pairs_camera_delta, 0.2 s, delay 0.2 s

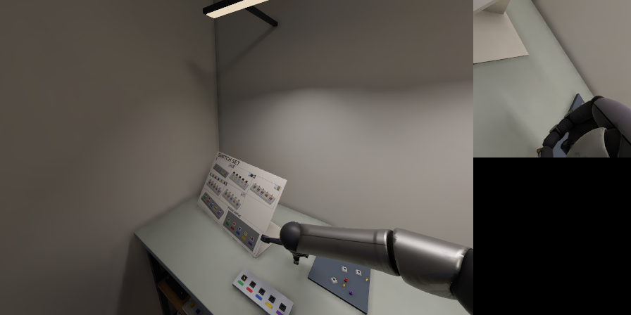R 205 334 565, 7 95 32, 61 -29 74, 0, tips 15 30 90, 16 43 92, 5 37 61, -8 34 54. Base. Camera 563, 0 -93 -36

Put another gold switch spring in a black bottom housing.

position x=-102 y=+15 z=-37 rotation rx=-0.2 ry=+0.0 rz=+0.1 grip=+1 thumb thumb_x=+0 thumb_y=+1 thumb_z=+0 index index_x=+0 index_y=-1 index_z=+0 middle middle_x=+0 middle_y=+0 middle_z=+0 ring ring_x=+0 ring_y=+0 ring_z=+0 | base forward=+0 left=+0 turn_left=+0.0
